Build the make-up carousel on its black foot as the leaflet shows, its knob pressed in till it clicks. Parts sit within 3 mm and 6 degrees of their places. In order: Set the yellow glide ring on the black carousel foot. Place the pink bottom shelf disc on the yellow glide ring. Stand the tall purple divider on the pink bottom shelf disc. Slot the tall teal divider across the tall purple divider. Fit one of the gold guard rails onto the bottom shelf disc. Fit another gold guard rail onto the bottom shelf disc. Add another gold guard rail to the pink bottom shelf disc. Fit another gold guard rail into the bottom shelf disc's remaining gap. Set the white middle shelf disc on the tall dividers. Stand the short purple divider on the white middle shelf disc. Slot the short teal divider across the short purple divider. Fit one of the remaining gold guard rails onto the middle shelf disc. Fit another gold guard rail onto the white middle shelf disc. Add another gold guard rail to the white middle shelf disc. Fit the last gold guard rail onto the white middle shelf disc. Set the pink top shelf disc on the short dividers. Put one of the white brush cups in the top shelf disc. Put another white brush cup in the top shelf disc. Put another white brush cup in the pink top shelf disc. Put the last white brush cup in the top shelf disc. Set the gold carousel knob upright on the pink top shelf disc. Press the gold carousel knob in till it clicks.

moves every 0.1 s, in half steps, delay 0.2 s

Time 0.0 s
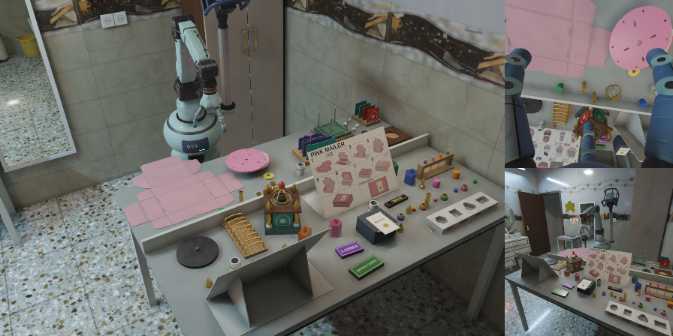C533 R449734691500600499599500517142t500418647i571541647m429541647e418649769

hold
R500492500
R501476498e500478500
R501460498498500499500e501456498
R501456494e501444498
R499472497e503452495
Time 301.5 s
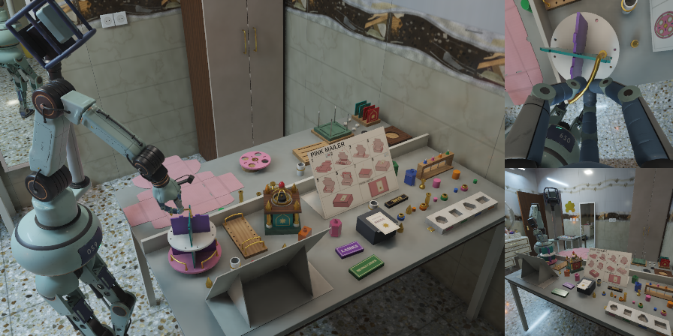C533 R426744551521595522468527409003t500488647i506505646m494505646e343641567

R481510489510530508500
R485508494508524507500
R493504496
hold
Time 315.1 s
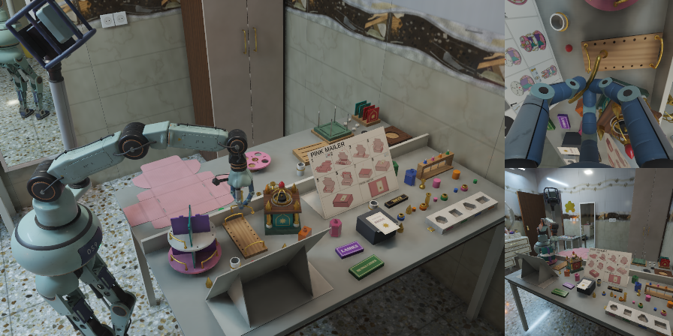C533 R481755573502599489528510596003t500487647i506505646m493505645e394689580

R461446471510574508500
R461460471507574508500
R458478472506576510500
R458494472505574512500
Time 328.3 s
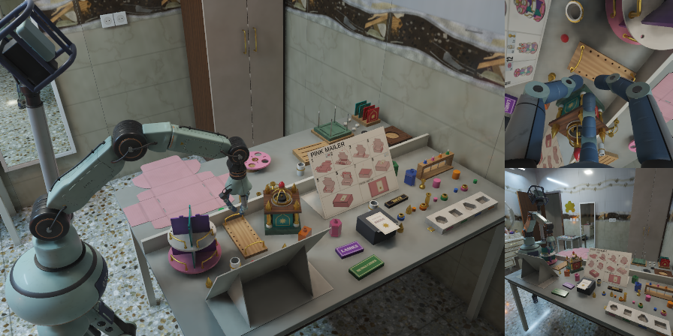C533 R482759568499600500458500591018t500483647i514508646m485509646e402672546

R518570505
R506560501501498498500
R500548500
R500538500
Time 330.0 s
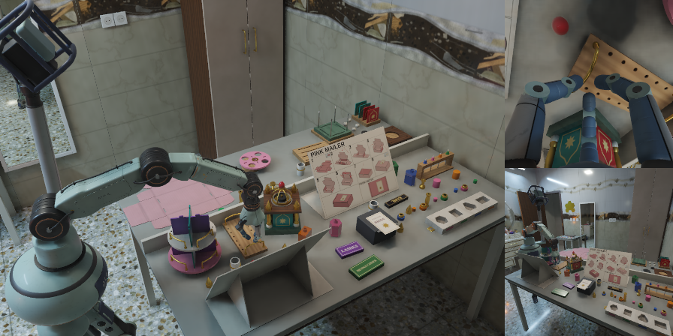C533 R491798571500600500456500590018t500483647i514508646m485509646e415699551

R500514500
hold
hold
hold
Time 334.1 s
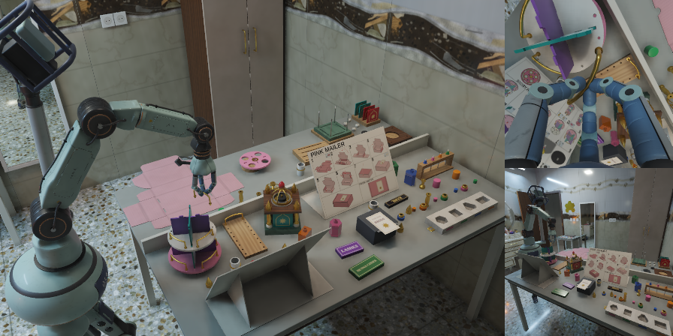C533 R447746580495600493564508577003t500487646i507505645m495504646e378651549

hold
R502526501501498503500
R502554501
R504570500
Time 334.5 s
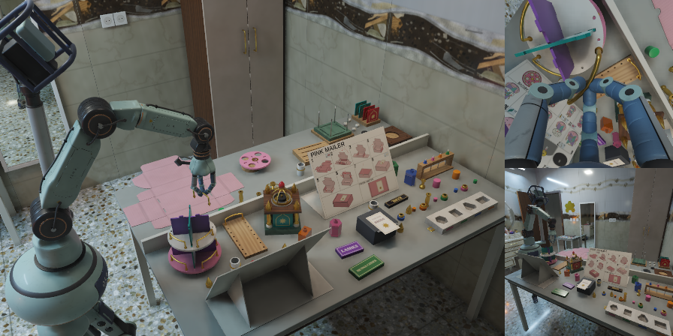C533 R447747580494600493564509576003t500487646i507505645m495504646e378651549

R500572500500498500500
R500566500
R500558500
R500544500m508494495
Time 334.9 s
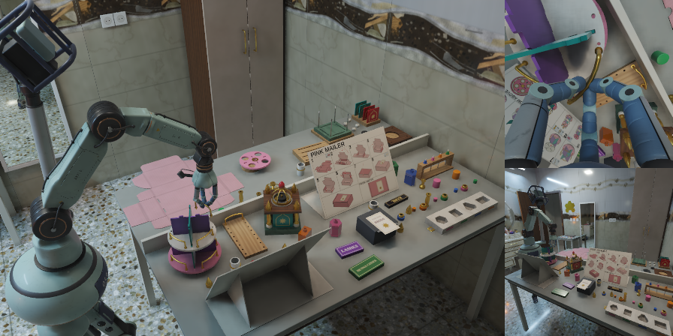C533 R447762580493599493563510577003t500487646i507505645m495504646e384655551

R500530500
R498514499
R498506499
R500500500
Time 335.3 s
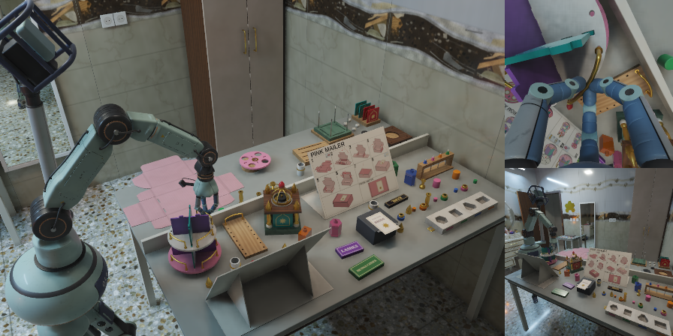C533 R447771580493600493563510577003t500487646i507505645m495504646e387659553

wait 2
R500502500499502502500
R500504500
R502504501
hold
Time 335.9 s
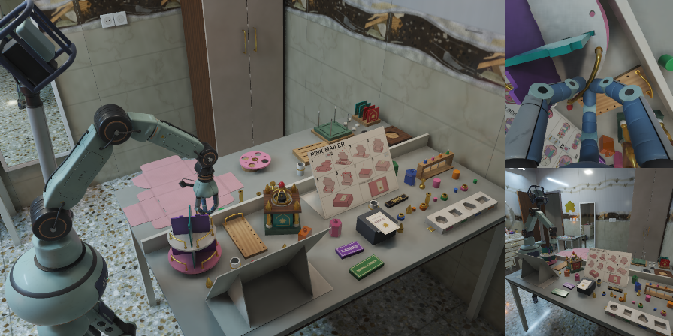C533 R447771580493599493563510577003t500487646i507505645m495504646e388659553

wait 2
R500502500
R500504500
R498506499t500510495m508495495
R500508500
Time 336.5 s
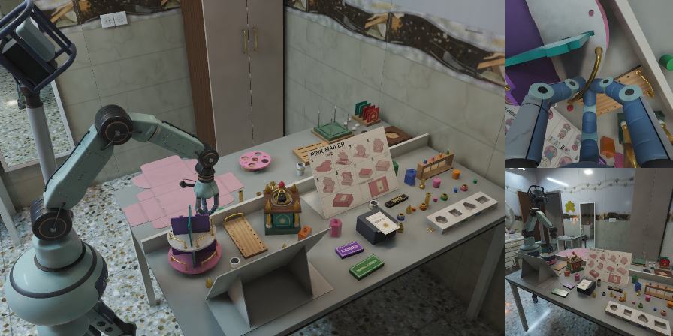C533 R447772580492599493564510577003t500487646i507505645m495504646e388659554

R500508500
R500508500
R500506500
R500506500
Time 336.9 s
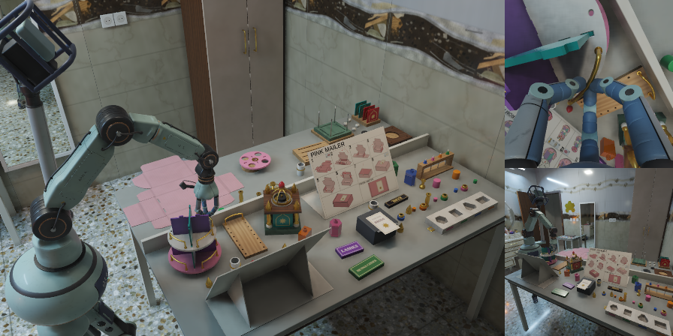C533 R447773580492599493564510577003t500487646i507505645m495505646e389660554

R500506500
hold
R500500500
hold
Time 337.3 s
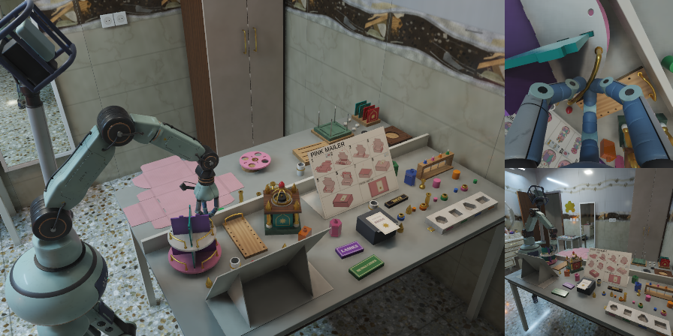C533 R447774580492599493564510576003t500488646i507505645m495505646e389661554

R500500500
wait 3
Rt500506497i495497497m504496497
Rt500501500i499499500m501499500
Rt500498500i502501500m499501500
Rt500496500i503502500m497502500
Rt500496499i504502499m496502499
Rt500497500i503501500
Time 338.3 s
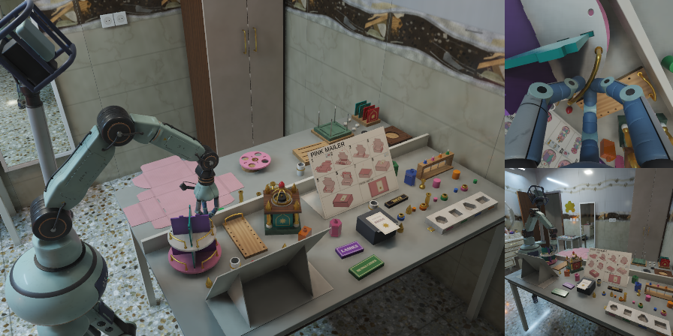C533 R447774580492599493564510577006t500486646i508506646m494506647e389661554

Rt500500501i504501500m494502500
Rt500501501i503501501
Rt500501500i503501501m496501501
R501500503
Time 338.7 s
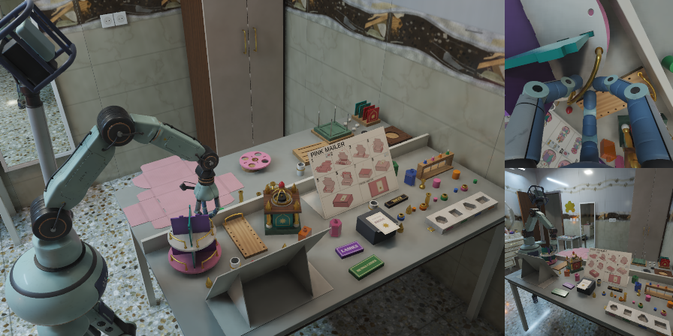C533 R447774580492599493564510576014t500483647i512508646m489508646e389661554

hold
R502500501m499500500
hold
R500500500
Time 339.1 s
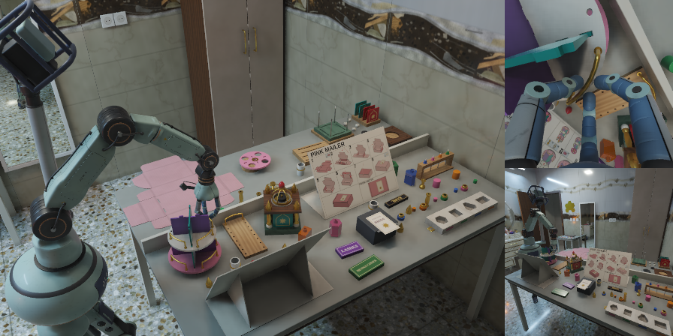C533 R447774581492599493564510577017t500484646i514508646m486509647e389661554

hold
R500490500
R500464500
R502434501502498501500
R508406502502494501500
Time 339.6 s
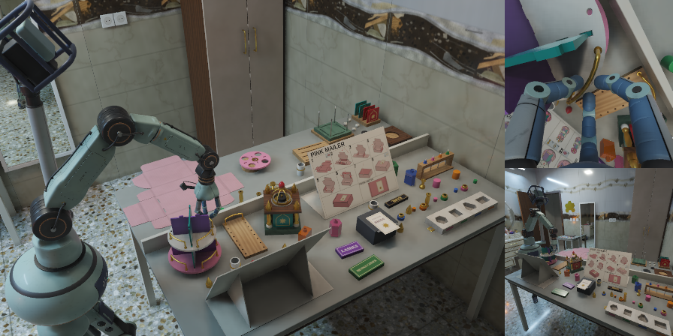C533 R447774581492599493564510577017t500484646i514508646m485509646e389660554

R527402506503480499500
R558426514507454499500
R581464520509434500500
R590506523507426499500
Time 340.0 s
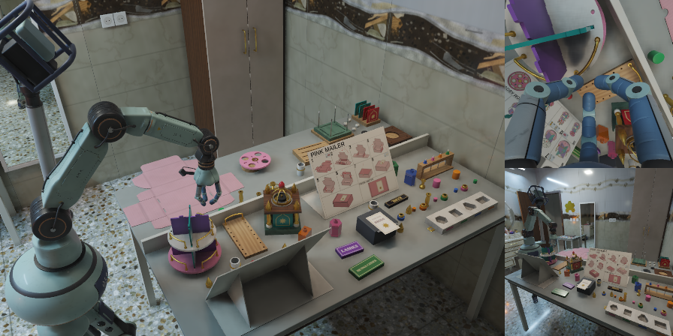C533 R450755581493600494558509581017t500484646i514508646m485509646e384655551

R593540522508424498500
R589570522509426496500
R577590518507430495500
R557596513505444496500
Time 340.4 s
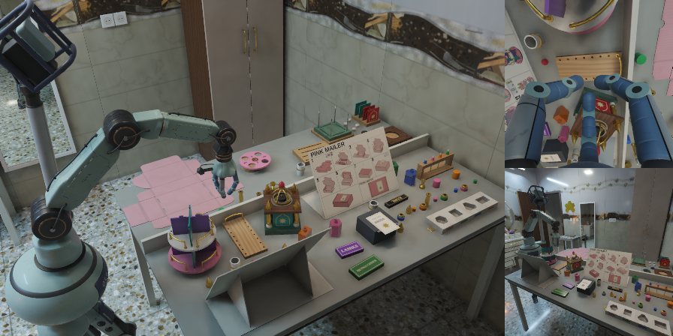C533 R468754586495600497509504600017t500484646i514508646m485509646e395667555

R536596509505458496500
R518586505504472497500
R504572500502484497500
R500556500502490497500
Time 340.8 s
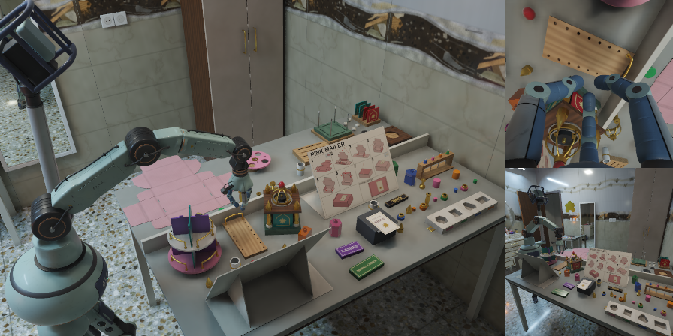C533 R481773590498600500466500594017t500484646i514508646m485509646e406684558

R500538500501492498500
hold
hold
R498500499
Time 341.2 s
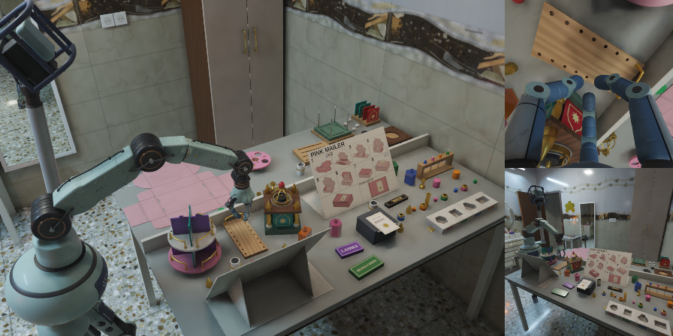C533 R482786590499600501457499590017t500484646i514508646m485509646e409689559

hold
hold
R502524501
R500548500
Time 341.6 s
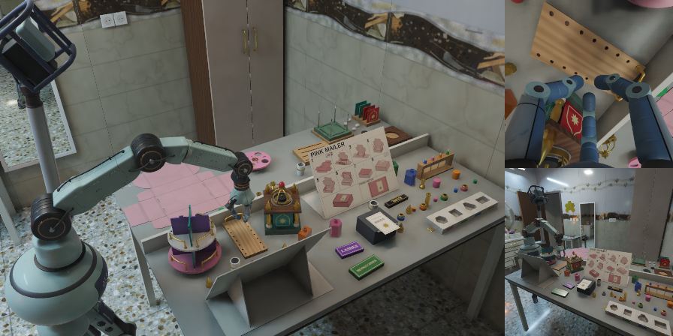C533 R482786590500600500456499590017t500484646i514508646m485509646e409689559

R501562498498500499500
R501564498
R500556500
R500548500
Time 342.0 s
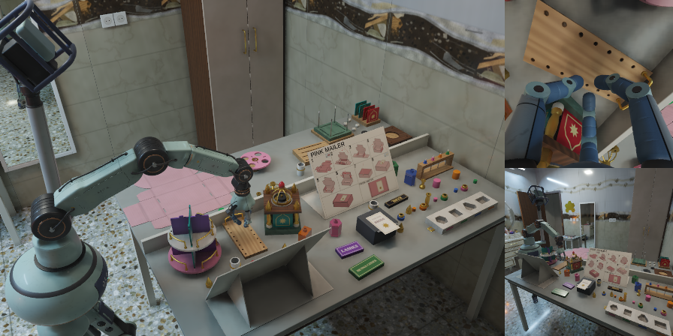C533 R482795590500600500456500590017t500484646i514508646m485509646e410694560

R500536500
R500526500
R500514500
hold
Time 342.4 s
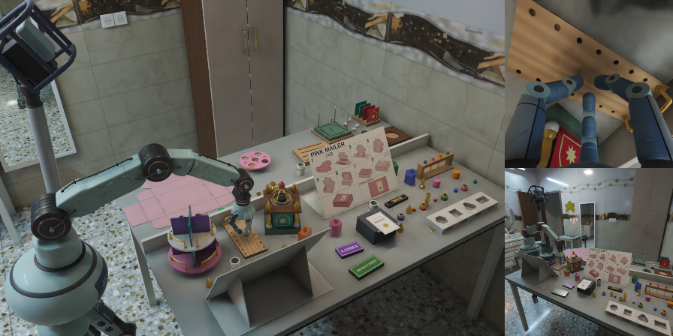C533 R482806590500600500456500590017t500484646i514508646m485509646e412701561

hold
hold
R500502500
R500506500
R500508500
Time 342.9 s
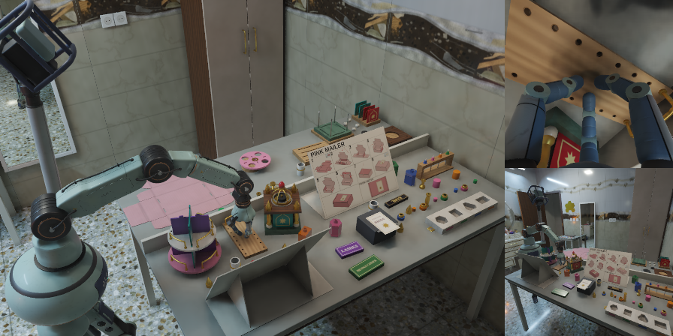C533 R482808590500600500456500590017t500484646i514508646m485509646e413702561

R500506500
R500506500
R500500500t500499500
hold
hold
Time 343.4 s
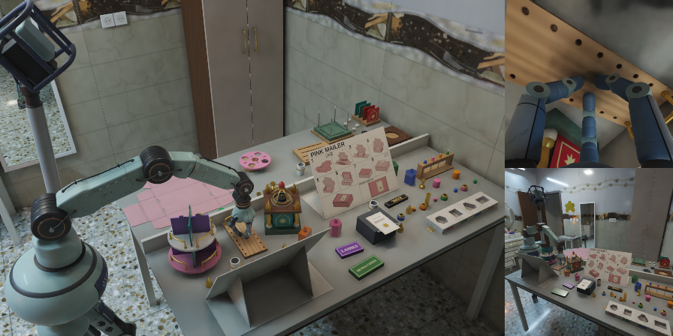C533 R482809590500600500456500590017t500484646i514508646m486509646e413703561

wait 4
R500502500
R500504500
R500508500
hold
R499508497
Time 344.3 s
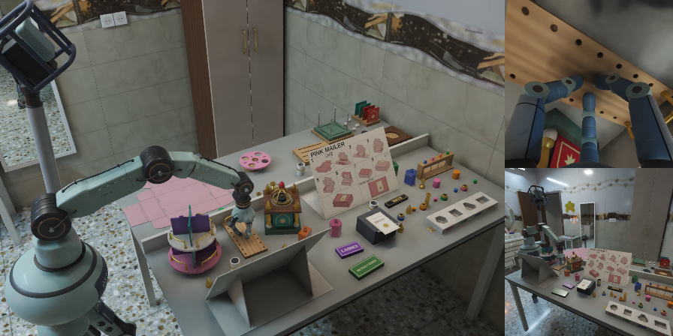C533 R482809590500600500456500590018t500483646i514508646m486509646e413703561

R501508494m499500501
R503508490t500500501i501500501
R505508487
R506508485
R506508485
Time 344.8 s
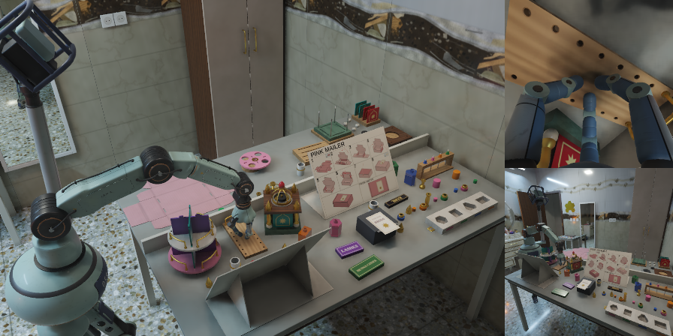C533 R482809589500600500456500590017t500484646i514509646m486510646e413703561

R506508485m499499501
R507508483
R506508485i502492500
R504508489
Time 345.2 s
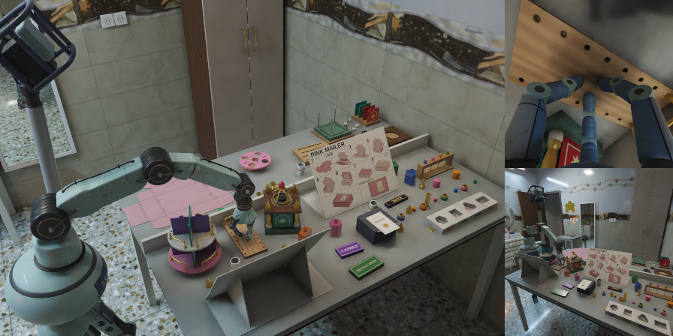C533 R483809587500600500456500590020t500483647i514515647m485509647e414703559

R503508490i500499500m499494500
Ri499501499
Rm499491499
Rm499490499
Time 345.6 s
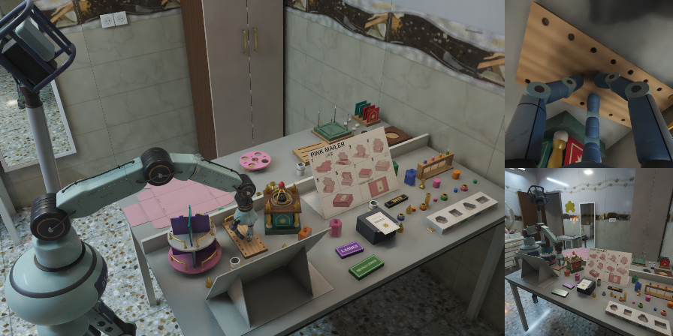C533 R484808585500600501456500590021t500483647i516507647m486516647e414703558

Rm499489499
Rt500498500i501501500m497492499
R499500497t500484500i511507501m485499500
R499490497t500468499i521513500m472508499
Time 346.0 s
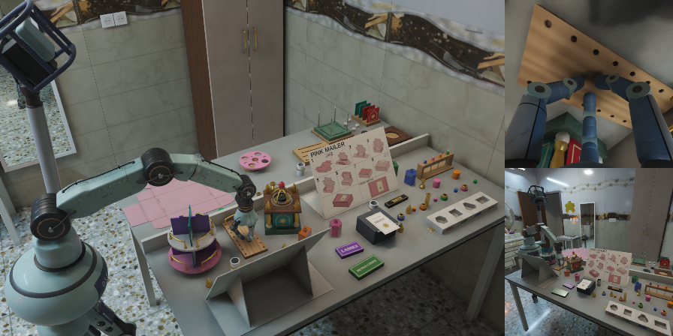C533 R485809585500600500456500590017t500485646i515508646m486509646e414703558

R498480503t500458498i530517500m466521499
R497476510498500499500t500464499i533519500m469525500
R494482515495500497500t500474500i532518499m473523500
R492490518491500495500t500485501i521512499
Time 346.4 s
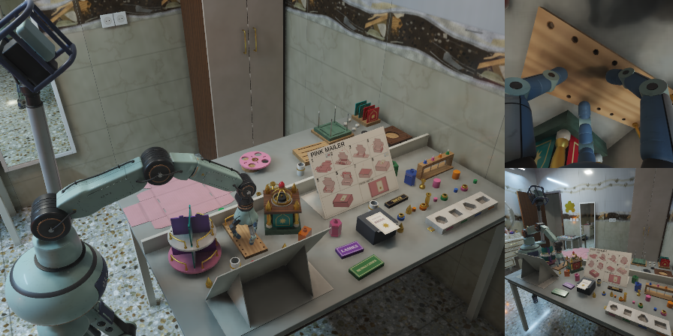C533 R484807585500600500457500590067t500454646i533519647m462514646e414701558

R490498522490500497500t500491501
R489500524490500497500
R490502522491500495500
R490500522491500495500
